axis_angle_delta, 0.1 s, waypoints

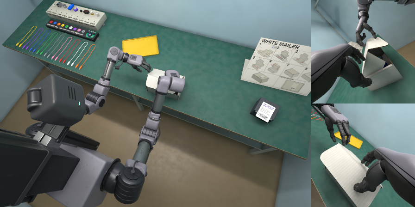R 625 -116 178, 2 19 -98, 89 44 11, 68, tips 15 5 124, 24 88 125, 5 88 125, -11 40 66, -27 38 59. L 660 71 154, 11 -43 -90, -15 89 -44, 58, tips 15 -11 124, 24 -85 125, 5 -83 126, -11 -40 66, -27 -38 59. Base. Camera 150 -356 1109, 31 24 -92, 42 -90 -10

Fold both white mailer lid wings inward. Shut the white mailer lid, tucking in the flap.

right position: -0.1 -0.1 0.0; rotation: 0.52 0.62 -0.58 0.9; gripper: 6.9; thumb: 0.0 0.0 0.0; index: 0.0 0.0 0.0; middle: 0.0 0.0 0.0; ring: 0.0 0.0 0.0; little: 0.0 0.0 0.0
left position: -0.3 0.9 -0.7; rotation: 0.43 0.19 -0.88 5.2; gripper: 5.6; thumb: 0.0 0.0 0.0; index: 0.0 0.2 0.0; middle: 0.0 0.1 0.0; ring: 0.0 0.0 0.0; little: 0.0 0.0 0.0
base: 0.0 0.0 0.0
